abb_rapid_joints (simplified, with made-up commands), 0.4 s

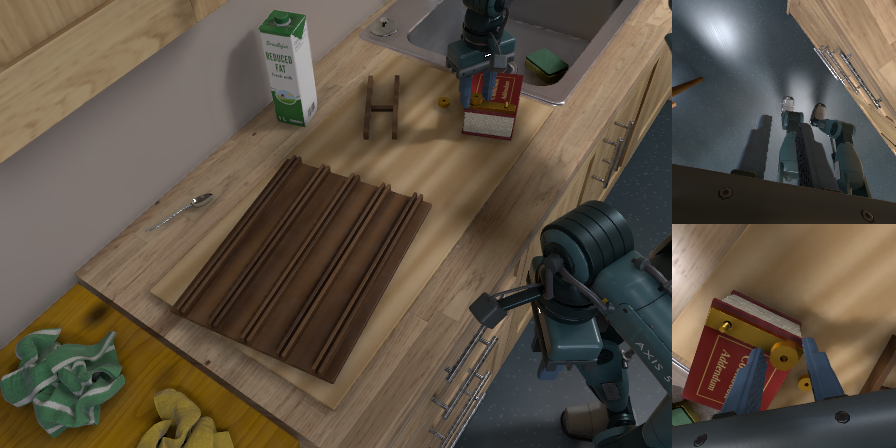R joints 99 76 -101 116 -89 87 107, 387 -350 97, 0 0 -100, 92 39 0, 36. L joints 94 58 -74 115 99 -106 -123, 400 250 205, 1 0 -100, -1 -100 0, 24. Torso joints 444. Base. Camera 580 609 878, 7 -65 -76, -100 0 -8
T_ROB_R: MoveAbsJ [99.0,76.1,-101.0,115.9,-89.1,86.9,106.9], v10, fine, tool0;
T_ROB_R: g_MoveTo 35.7;
T_ROB_L: MoveAbsJ [93.6,58.5,-74.3,114.6,99.3,-105.7,-122.7], v10, fine, tool0;
T_ROB_L: g_MoveTo 24.4;
Set_torso [444.5];
Set_base [0.0,0.0,0.0];

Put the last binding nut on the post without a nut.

T_ROB_R: MoveAbsJ [100.1,76.2,-99.8,115.9,-87.9,88.9,107.0], v20, fine, tool0;
T_ROB_R: g_MoveTo 38.1;
